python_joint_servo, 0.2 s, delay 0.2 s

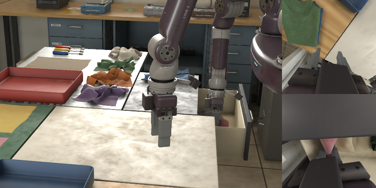R joints 55 63 63 54 36 15 -91, 224 -361 714, 0 26 -97, 1 -97 -26, 18. L joints 19 31 28 102 0 19 1, 399 302 974, 0 0 -100, 35 -94 0, 56. Torso joints 828. Base. Camera 331 1312 1456, 11 -93 -34, -99 -12 2
right.servo_j([0.953, 1.103, 1.106, 0.935, 0.622, 0.261, -1.583])
right.gripper.move(0.018)
left.servo_j([0.326, 0.536, 0.483, 1.789, 0.009, 0.331, 0.021])
left.gripper.move(0.056)
torso.move(0.828)
base.move(0.000, 0.000, 0.000)

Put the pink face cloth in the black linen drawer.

right.servo_j([0.960, 1.150, 1.067, 0.920, 0.597, 0.284, -1.565])
right.gripper.move(0.014)
